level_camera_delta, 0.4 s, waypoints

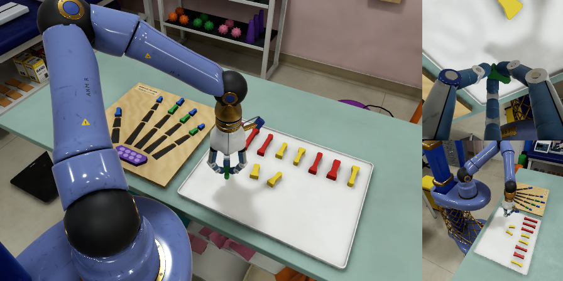R 37 678 582, 0 100 0, -2 0 -100, 10, tips 0 -11 146, 13 7 146, -12 7 146. Base. Camera 741, 0 71 71, 100 1 0

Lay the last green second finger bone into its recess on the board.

R432498587500406501490t500503498i496498498m504497498 B500500500
